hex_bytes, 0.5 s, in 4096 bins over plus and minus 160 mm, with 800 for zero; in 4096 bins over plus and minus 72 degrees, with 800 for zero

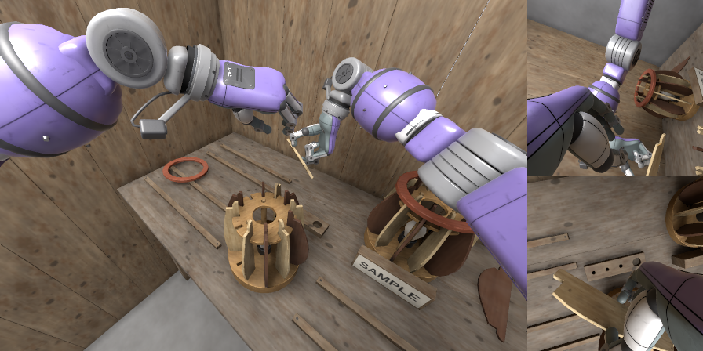R 87 310 464, -85 51 -9, 52 85 -12, 24, tips 17 20 107, 17 74 108, 6 45 63, -10 42 56. L 22 163 329, 34 77 54, -94 28 19, 20, tips 15 -29 124, 24 -65 125, 6 -64 125, -10 -40 66. Base. Camera 557, 0 64 77, 100 0 0

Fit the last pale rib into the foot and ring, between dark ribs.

666447821A338A19C7E7E8008008008008008008008008008008008007F97FB8087FD7FD7FACA9800800800800800800800800800800800800800800800
